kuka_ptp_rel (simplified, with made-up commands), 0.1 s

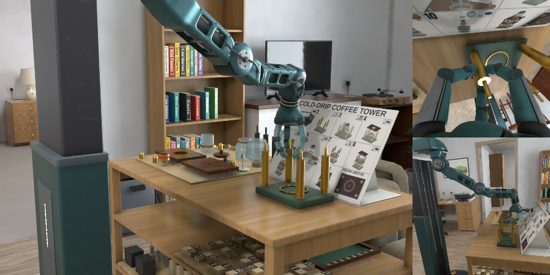R joints -10 49 36 19 -70 128, 609 102 938, -16 -23 -96, -50 -82 28, 19, tips 0 -18 152, 15 9 152, -16 9 152. Torso joints 802. Base. Camera -429 -1109 1273, 51 84 -18, 86 -52 -1

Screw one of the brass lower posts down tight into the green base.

PTP_REL {A1 0.02, A2 0.41, A3 -0.70, A4 -1.71, A5 1.36, A6 5.21}
GRIP(4.2)
SET_thumb({thumb_x 0.0, thumb_y -2.8, thumb_z 1.2})
SET_index({index_x 2.9, index_y 2.0, index_z 2.0})
SET_middle({middle_x -3.8, middle_y 1.9, middle_z 3.0})
